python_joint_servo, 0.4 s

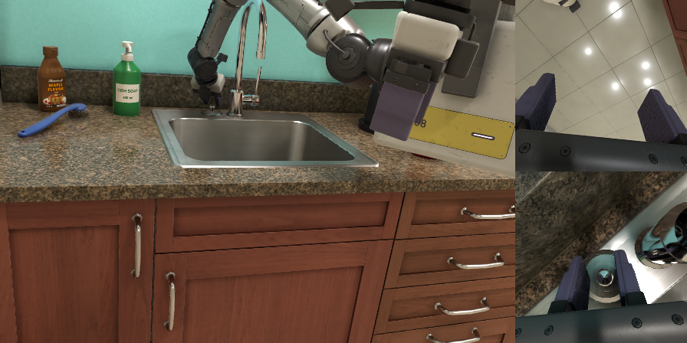R joints 16 124 -114 92 103 -33 -50, -196 -775 1012, -64 -18 -75, -28 96 0, 31. L joints 109 18 -88 84 -72 91 -16, 538 8 1235, 3 -14 -99, -99 -10 -2, 94. Torso joints 371. Base. Camera 1067 137 1342, -82 -46 -34, -52 85 10
right.servo_j([0.283, 2.171, -1.988, 1.611, 1.793, -0.571, -0.877])
right.gripper.move(0.031)
left.servo_j([1.895, 0.309, -1.539, 1.473, -1.251, 1.589, -0.274])
left.gripper.move(0.094)
torso.move(0.371)
base.move(0.000, 0.000, 0.000)

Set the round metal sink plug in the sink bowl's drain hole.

right.servo_j([0.246, 2.139, -2.005, 1.633, 1.685, -0.481, -0.798])
